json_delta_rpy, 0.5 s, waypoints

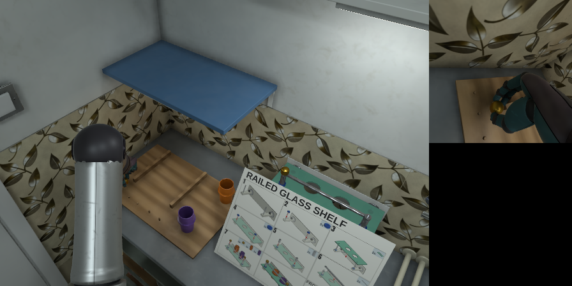R 474 449 910, 0 0 -100, 70 72 0, 18, tips 15 29 125, 24 63 126, 6 63 125, -10 42 56, -22 42 51. Base. Camera 24 -288 1834, 59 44 -68, 60 -80 0

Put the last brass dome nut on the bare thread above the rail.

{"arm": {"position": {"x": -1.5, "y": -32.3, "z": 16.5}, "rotation": {"roll": -0.1, "pitch": 0.1, "yaw": -4.1}, "grip": 0.04, "thumb": {"thumb_x": 1.0, "thumb_y": 11.0, "thumb_z": -3.0}, "index": {"index_x": -1.5, "index_y": -7.1, "index_z": -2.1}, "middle": {"middle_x": -0.1, "middle_y": -4.5, "middle_z": -1.8}, "ring": {"ring_x": -0.6, "ring_y": 0.5, "ring_z": -0.4}, "little": {"little_x": 0.3, "little_y": 0.1, "little_z": 0.5}}, "base": {"forward": 0.0, "left": 0.1, "turn_left": 0.0}}
